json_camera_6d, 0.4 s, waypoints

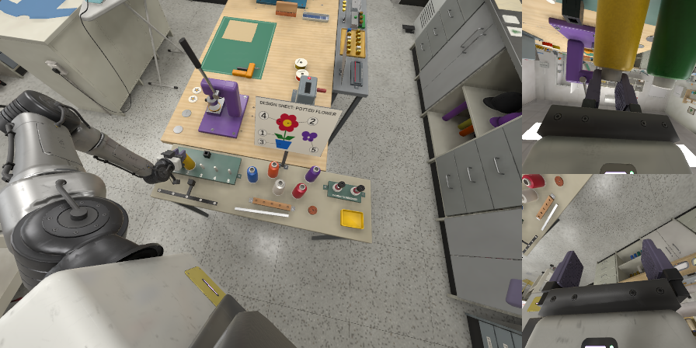R 411 201 234, 0 36 93, 77 59 -23, 94. L -386 -98 832, 17 -57 80, -98 -19 7, 24. Base. Head 39 69. Camera 894, 0 -36 -93
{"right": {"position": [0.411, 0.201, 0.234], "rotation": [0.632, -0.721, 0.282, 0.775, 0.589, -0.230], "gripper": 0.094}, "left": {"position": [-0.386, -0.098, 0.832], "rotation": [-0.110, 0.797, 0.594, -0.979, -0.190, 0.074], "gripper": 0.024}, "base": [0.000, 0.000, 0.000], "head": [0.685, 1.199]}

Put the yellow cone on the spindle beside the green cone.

{"right": {"position": [0.411, 0.201, 0.234], "rotation": [0.632, -0.722, 0.282, 0.775, 0.589, -0.230], "gripper": 0.094}, "left": {"position": [-0.386, -0.098, 0.832], "rotation": [-0.110, 0.797, 0.594, -0.979, -0.190, 0.074], "gripper": 0.043}, "base": [0.000, 0.000, 0.000], "head": [0.684, 1.199]}
